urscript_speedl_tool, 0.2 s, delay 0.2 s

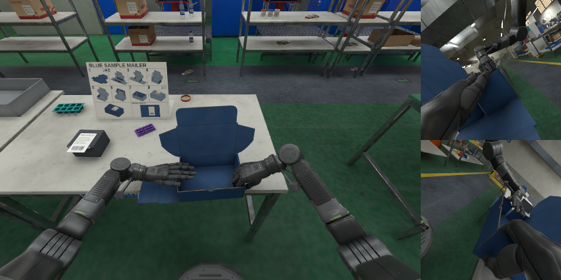R 122 618 332, -22 98 -1, -97 -22 -9, 4, tips 16 39 122, 21 58 125, 4 59 124, -13 59 122, -28 62 109. L -133 640 350, 61 79 -6, -79 61 -5, 26, tips 51 -105 75, 27 -144 97, 4 -149 107, -17 -144 97, -40 -121 87. Base. Head 0 46. Camera 1447, 0 72 69, 100 0 0

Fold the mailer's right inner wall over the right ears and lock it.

speedl(in_tool([-0.003, -0.005, 0.011, 0.09, 0.69, 0.01]), a=5) # right
rq_move(254) # right
set_thumb([-0.006, -0.042, 0.017]) # right
set_index([-0.001, 0.025, 0.011]) # right
set_middle([0.000, 0.005, 0.001]) # right
set_ring([0.003, 0.012, 0.003]) # right
set_little([0.000, 0.000, 0.000]) # right
speedl(in_tool([0.000, 0.000, 0.000, 0.00, 0.00, 0.00]), a=5) # left
rq_move(175) # left
set_thumb([0.008, 0.004, 0.000]) # left
set_index([0.000, 0.000, 0.000]) # left
set_middle([0.000, 0.000, 0.000]) # left
set_ring([0.000, 0.000, 0.000]) # left
set_little([0.000, 0.000, 0.000]) # left
set_base([0.000, 0.000, 0.00])
set_head([0.00, 0.00])
